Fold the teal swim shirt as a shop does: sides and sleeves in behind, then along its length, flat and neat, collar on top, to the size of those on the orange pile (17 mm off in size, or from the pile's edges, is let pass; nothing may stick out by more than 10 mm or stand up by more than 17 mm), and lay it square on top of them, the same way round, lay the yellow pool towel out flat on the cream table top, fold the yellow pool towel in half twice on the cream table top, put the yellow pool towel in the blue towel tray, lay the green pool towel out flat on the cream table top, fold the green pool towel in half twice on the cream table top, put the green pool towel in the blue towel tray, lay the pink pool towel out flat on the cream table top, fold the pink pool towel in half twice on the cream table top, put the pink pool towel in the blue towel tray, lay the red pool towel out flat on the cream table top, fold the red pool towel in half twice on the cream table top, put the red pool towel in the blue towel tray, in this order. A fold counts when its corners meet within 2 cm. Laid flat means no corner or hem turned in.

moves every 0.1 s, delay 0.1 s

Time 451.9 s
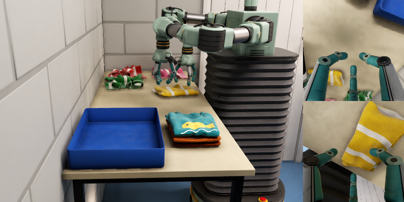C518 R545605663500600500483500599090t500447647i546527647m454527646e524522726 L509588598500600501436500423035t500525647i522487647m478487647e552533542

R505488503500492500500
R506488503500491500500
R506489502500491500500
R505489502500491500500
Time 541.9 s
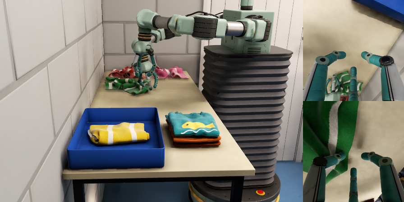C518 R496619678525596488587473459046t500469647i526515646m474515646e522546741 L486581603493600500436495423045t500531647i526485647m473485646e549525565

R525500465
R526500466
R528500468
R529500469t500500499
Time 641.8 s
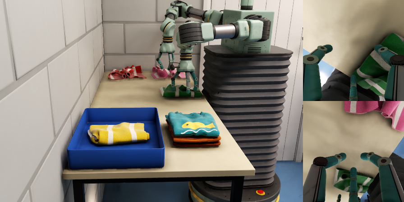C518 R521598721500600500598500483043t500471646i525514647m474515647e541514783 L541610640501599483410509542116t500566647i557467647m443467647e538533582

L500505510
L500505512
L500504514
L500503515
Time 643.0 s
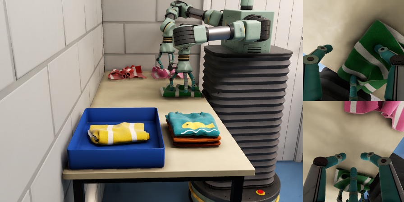C518 R521598721500600500598500483043t500471646i525514647m474515647e541514783 L540614654501599483410509542116t500566647i557467647m443467647e533538597

L500500519
L500500519
L500500519e497506518
L499500519e498508518
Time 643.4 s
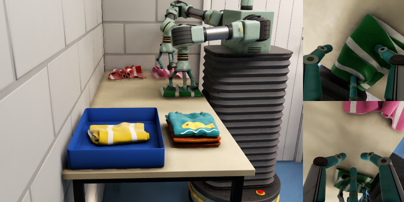C518 R521598721500600500598500483043t500471646i525514647m474515647e541514783 L540615661501599483410509542116t500566647i557467647m443467647e532539604

L499500518e498506518
L499500517
L500500516
L500500515
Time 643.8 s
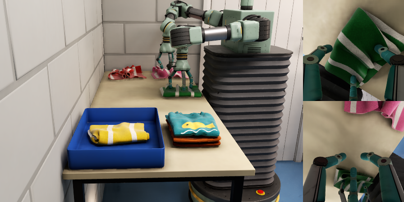C518 R521598721500600500598500483043t500471646i525514647m474515647e541514783 L539615667501599483410509542116t500566647i557467647m443467647e531540609

L500499514
L500499513
L500499511
L500499509
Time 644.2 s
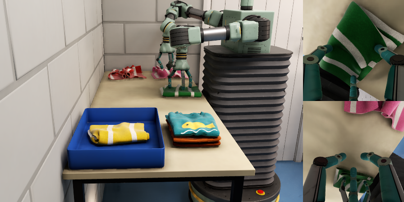C518 R521598721500600500598500483043t500471646i525514647m474515647e541514783 L539615672501599483410509542116t500566647i557467647m443467647e531541614

L500500508
hold
hold
hold
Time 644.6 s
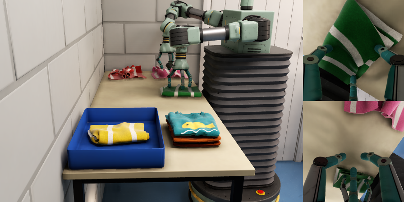C518 R521598721500600500598500483043t500471646i525514647m474515647e541514783 L538615675501599483410509542116t500566647i557467647m443467647e531541617

hold
Lt500500499
L501501500
L501503500
L501504499
L501503499
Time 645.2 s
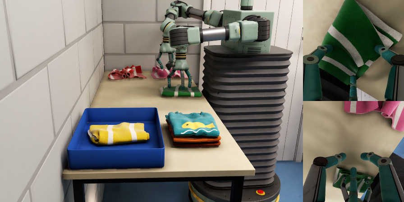C518 R521598721500600500598500483043t500471646i525514647m474515647e541514783 L538616675501599483410509542116t500566646i557467647m443466647e531541617

Lt500501501
L501501499
Lm499501500
hold
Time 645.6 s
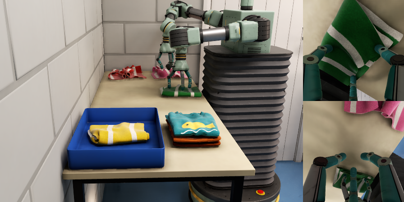C518 R521598721500600500598500483043t500471646i525514647m474515647e541514783 L538617675501599483410508542116t500566647i557467647m443466647e531542617

hold
L500500499t500510500i508495500m491496500
L498500498500501500500t500519499i514492500m483491499
L496500497t500520497m481490497
L495500497499502501500i507496499m484492496
L496500497t500506498
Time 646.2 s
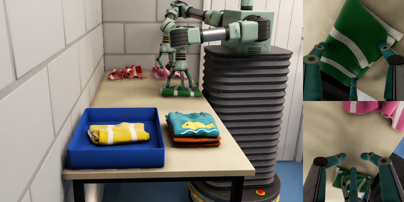C518 R521598721500600500598500483043t500471646i525514647m474515647e541514783 L538617675501599483410508543142t500580647i569460647m429459647e531542617

L497500497t500501499
L497499497500501500500t500499500m499500500
L497499497t500498500m502501501
L497500497500501500500t500498501m504502502
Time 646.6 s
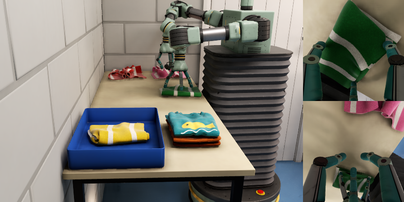C518 R521598721500600500598500483043t500471646i525514647m474515647e541514783 L536617674500599483411508544142t500585645i571459647m421455643e531541617

L498500497500501500500m506502503
L498500497m506503503
Lt500499501m506503503
Lt500499501m506503502
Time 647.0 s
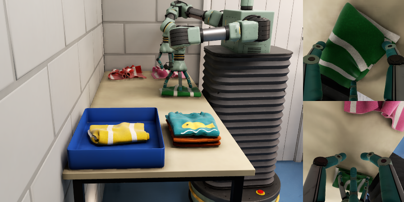C518 R521598721500600500598500483043t500471646i525514647m474515647e541514783 L535617674500599483411508545142t500583646i571459646m424456645e531541616

Lm506503502
Lt500499501m506503502
L501500499
hold
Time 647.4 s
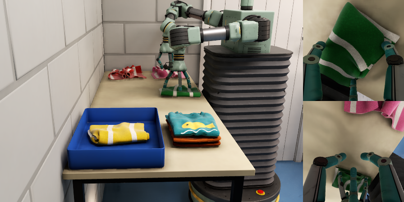C518 R521598721500600500598500483043t500471646i525514647m474515647e541514783 L535617674500599483411508546142t500582647i571459646m429459647e531541616

Lt500499500
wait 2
L501496499
L501491499
L501486499m502502501
L501482498t500499500
L501480496500501500500m499500500
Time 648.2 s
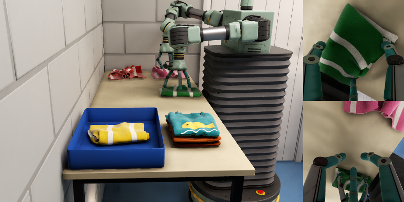C518 R521598721500600500598500483043t500471646i525514647m474515647e541514783 L535615673500599483411508545142t500582647i571459646m431460647e531540615

L500479494502502499500t500501500m498499499
L498479490503502499500t500501500
L497480487504502499500
L497484485504503499500
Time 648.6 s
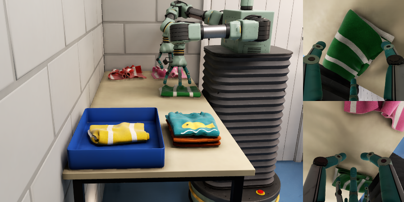C518 R521598721500600500598500483043t500471646i525514647m474515647e541514783 L535609672501599484412508547142t500582647i571459646m430460647e531535613

L497487486504503499500
hold
L500495494
hold
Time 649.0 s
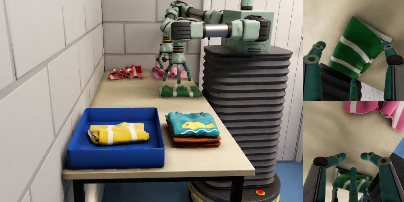C518 R521598721500600500598500483043t500471646i525514647m474515647e541514783 L533605668501599489413507550142t500582647i571459646m429459647e531533606

L501498499
hold
hold
Re499501500 L501499499e500509498
Le501520496
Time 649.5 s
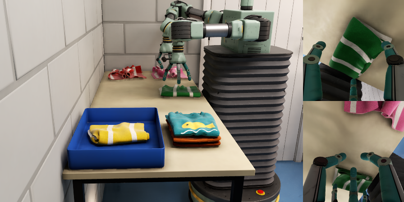C518 R521598721500600500598500483043t500471646i525514647m474515647e541514783 L533605668501599489414507550142t500582647i571459646m429459647e531533605

Le503533495
Le504539495
Le505540498
Le505537501
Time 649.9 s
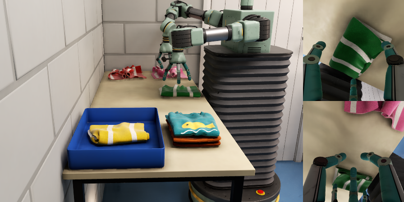C518 R521598721500600500598500483043t500471646i525514647m474515647e541514783 L533604668501599489414507550142t500582647i571459646m429459647e532540604

R502499498 L501499499500500501500e505531501
R505500495 L500499499e504521500
R508502492 L499499499501500502500
R512504488500500499500 L497499499501500503500
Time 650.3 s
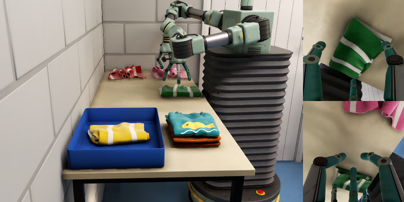C518 R522598720500600500598500482043t500471646i525514647m474515647e541514783 L533605668501599489414506550142t500582647i571459646m429459647e534551604

R514506485 L496499499501500504500
R517507482500500498500 L495499500501500505500
R519508481 L495499500502500505500
R521509479 L495499500502500505500
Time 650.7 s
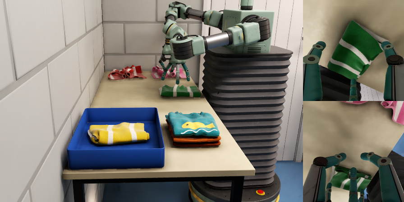C518 R526601716501600500598499482043t500471646i525514647m474515647e538516780 L531605668497599490413502550142t500582647i571459646m429459647e534552604

R522510478500500499500 L495499500502500505500
R523511476 L495499500501500505500
R524511476500500499500 L496499500501500505500
R526511476 L496499500501500504500
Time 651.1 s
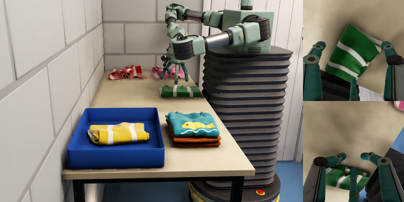C518 R532604709502600500598498483043t500471646i525514647m474515647e534519774 L529605668492599492413497550142t500582647i571459646m429459647e534552603

R527511476500500499500e485512472 L498499500501500503500
R527512476e485512471 L499499500
R526511476 L499499501
R526511477 L500501501
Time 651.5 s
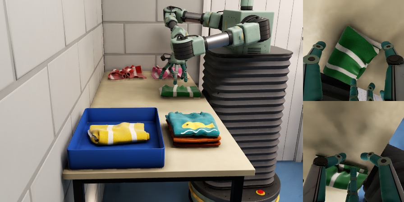C518 R540608701503600500598497482043t500471646i525514647m474515647e529522766 L528605668489599493414494550142t500582647i571459646m429459647e534552603

R525510479 L501503502e501506501
R524510480 L502506501
R523509482 L502507501500501501500
R521508484 L502508501e501503500
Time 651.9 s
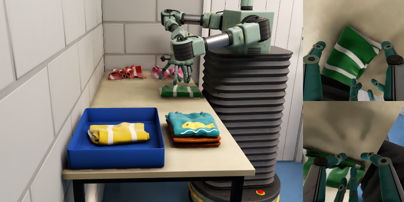C518 R548612695503600500598497482043t500471646i525514647m474515647e525527757 L528606669488599493414493550142t500582647i571459646m429459647e534553603

R519507486 L503508501
R516506488 L503507501e500499500
R513504490 L503506501e499497500
R508502494 L502503501e499497500
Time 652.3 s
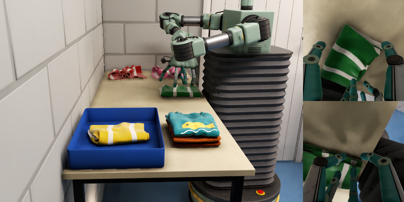C518 R553614690503600500598497482043t500471646i525514647m474515647e523531749 L528609669487599493414493551142t500582647i571459646m429459647e534554604

hold
hold
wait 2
R501503500
R501507500
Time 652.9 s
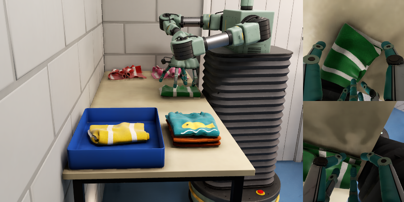C518 R554615689503600500598497482043t500471646i525514647m474515647e522533747 L528610670487599493414493551142t500582647i571459646m429459647e534553604

R501509500
R501509499
R501507499
hold
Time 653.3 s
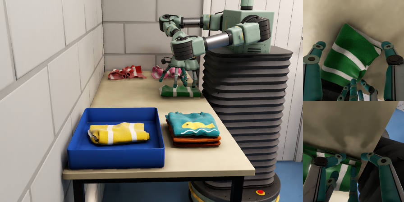C518 R554618689504600500598496483043t500471646i525514647m474515647e522535747 L528610670488599493414493551142t500582647i571459646m429459647e534553604

R501503500
hold
hold
hold
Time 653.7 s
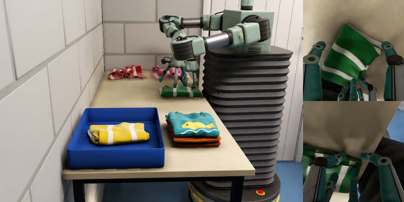C518 R554619689504600500598496483042t500471646i525514647m475515646e522536747 L528610670487599493414493551142t500582647i571459646m429459647e534553604

Rm500499501 L501502500
L501505500e500500499
R501501500 L502508500
L501508501500499499500e500500500
L500508502e500500501
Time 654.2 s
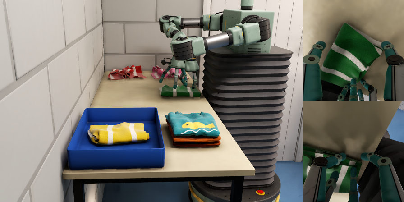C518 R554619689504600500598496483042t500471646i525514647m475514647e522536747 L529611670488599493414493551142t500582647i571459646m429459647e534553604

R501500500 L498508502e499497501
Rm499500500 L493507502e499497500
L489505501e499496500
L485503501e499496501
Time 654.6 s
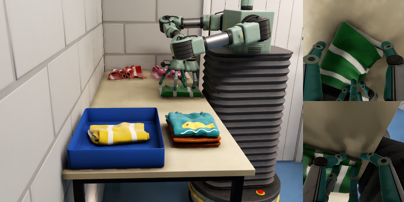C518 R555619689504600500598496483042t500471646i525514647m476514646e522536747 L528614670489599493414494550142t500582647i571459646m429459647e534552605

R501501500m498500501 L483501501
L482500501
L481499500
L481499500
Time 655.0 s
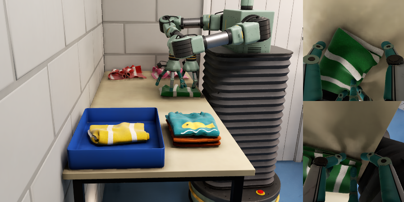C518 R555619689504600500598496483042t500471646i525514647m475514646e522536747 L523615671489599493414494550142t500582647i571459646m429459646e534551605

L480499500
L479499500
L479499500
L480498500m501501501
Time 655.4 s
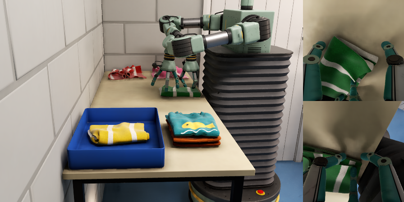C518 R555619689504600500598496483042t500471646i525514647m475514646e522536747 L516615671489599493414494550142t500582647i571459646m429459646e533550606

Rm497501502 L480498500
L480499501
L480499500m504503502
L481500500m504503502
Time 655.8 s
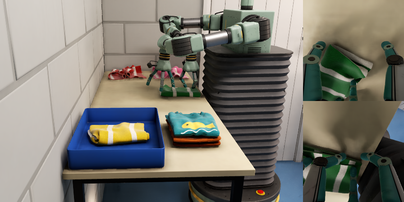C518 R555619689504600500598496483042t500471646i525514647m475514646e522536747 L509615671489599493414494550142t500582647i571459646m427457646e533549608

L482499500m504503502
L483499500
L484499500
Rm497502501 L485499500m502502501
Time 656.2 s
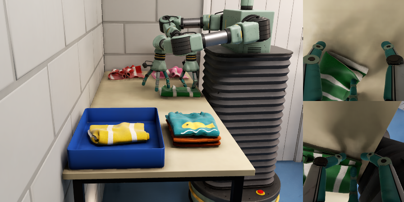C518 R555619689504600500598496483042t500471646i525514647m475514647e522536747 L503615671489599493414494550142t500582647i571459646m429459647e532549610

L486499500
L487499500
L488499500
L490499500
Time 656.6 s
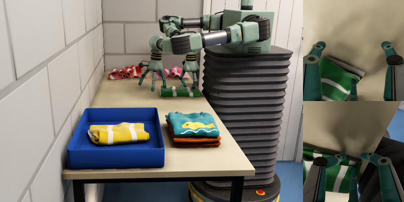C518 R555619689504600500598496483042t500471646i525514647m475514647e522536747 L498615672489599493414494550142t500582647i571459646m430459647e532548611

R501500500 L492499500
L495499500
Rm496502501 Lm501501501
R501501500
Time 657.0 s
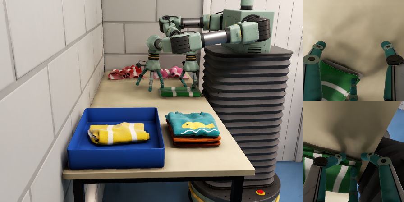C518 R555619689504600500598496483042t500471646i525514647m475514647e522536747 L495615672489599493414494550142t500582647i571459646m430459647e532548613

Lm500501500
hold
R501500500
R501499500m497501502 L501498499t500496500i496502500m503503500
R501495500 L500495499t500488500i489506500m510506500
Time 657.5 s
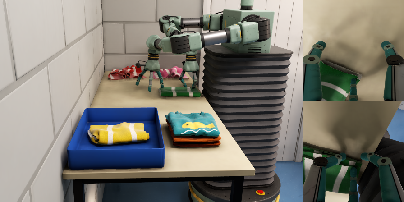C518 R555619689504600500598496483043t500471646i525514647m475515646e522536747 L495615672489599493414494550142t500582647i571459646m430459647e532548613

R501491500 L499491499
R501486500 L499487499t500490500i490505500m510505500
R501482500 L499483499t500493500i490506500m509505500
R500479500 L500481499t500494500i490506500m509505500
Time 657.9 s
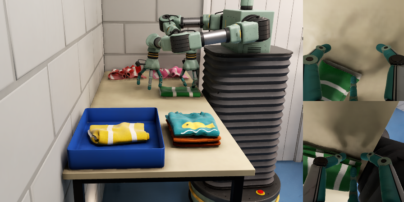C518 R554616689504600500598496482044t500471646i525514647m473515648e522535747 L494613672488599493414493550121t500569647i559466647m441466647e532546613

R498478502m501500499 L501480499501499501500t500495500i490506500m509505500
R495478505501501500500m502499499 L502480498501498502500t500494500i496502500m509505500
R492477508 L503480497502497502500t500493500i496502500m503502500
R489478511501502501500m502499499 L505480495502495502500t500492500i497502500m503502500
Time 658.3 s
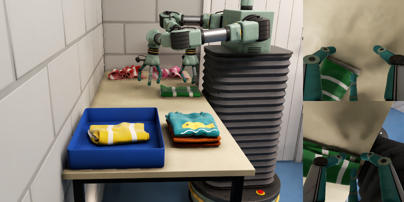C518 R553610690503600500598497482043t500471646i525514647m473515647e523530749 L494607671487599493413492549101t500561647i549472647m451472647e531543612

R486478514500502501500 L506480494502494503500t500500499i499501500
R482480518500503501500 L507481492503492504500t500494500i486508499m514508499
R479481521500503501500 L508482492503491505500t500500499i499501500m502501500
R477484523500503502500 L510484491504490505500t500496500
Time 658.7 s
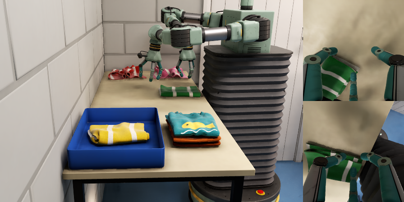C518 R548603695503600501598497480042t500471646i525514647m475514647e525523756 L496601670484599495410488543087t500556647i542476647m458476647e531540608

R476486523500503502500e516483532 L510486491504490505500i505497500m495497500e503502483
R476489524501503502500 L511488490504489505500t500498500e503505485
R477491523501503501500 L511490490503490505500
R479494520501503501500 L510492491503491505500
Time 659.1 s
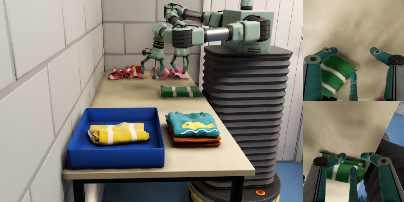C518 R540599703501600501597499476042t500471646i525514647m475514646e530518766 L498597667479598497407481531090t500553647i546474647m455474647e532539602

R483496517500502501500 L509494493502493504500
R488497511 L507496496502495502500
L504497497501497501500
hold
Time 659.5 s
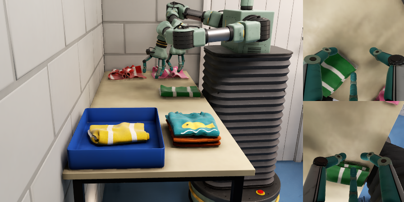C518 R535598708500600501597500474042t500471646i525514647m475514646e534516773 L501596665475597498406477524090t500553647i546474647m454474647e533540599

hold
hold
hold
B493500500
B481500500
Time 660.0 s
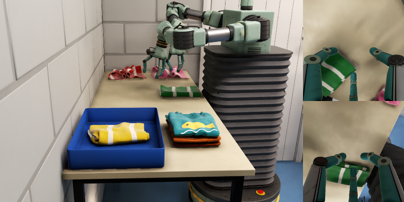C518 R535598708500600501597500474042t500471646i525514647m475514646e534516774 L501596665475597498406477523090t500553647i546474647m454474647e533540598

B468500499
B457500499
B447500499
B440501499
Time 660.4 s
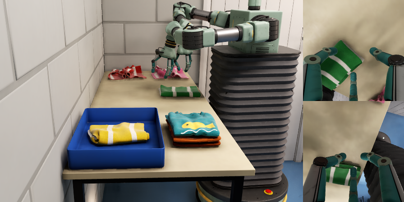C518 R549598710500600501597500474042t500471646i525514647m475514646e547516775 L516595667475597498406477523090t500553647i546474647m454474647e545540599

B437501498
B436500498
B438500499
B443500499
